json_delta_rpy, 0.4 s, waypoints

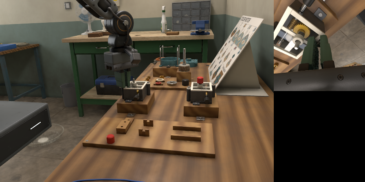R 377 326 90, 0 0 -100, -61 -79 0, 8. Base. Camera 621 -396 308, -25 92 -31, 97 25 -5

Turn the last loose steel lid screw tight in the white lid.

{"arm": {"position": {"x": -1.0, "y": 1.2, "z": -0.1}, "rotation": {"roll": 0.0, "pitch": -0.1, "yaw": -56.8}, "grip": 0.00}}
